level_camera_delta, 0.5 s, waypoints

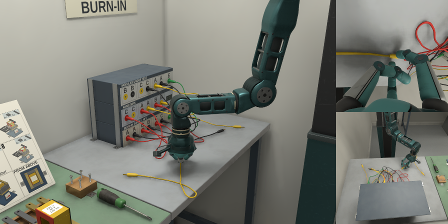R 43 575 1099, 3 82 57, 4 -57 82, 29, tips 0 30 106, 17 10 153, -17 10 153. Base. Camera 1441, 0 34 94, 100 1 0

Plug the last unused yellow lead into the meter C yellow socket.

R500505500500497501501t500500500i501500500m500500500 B500500500
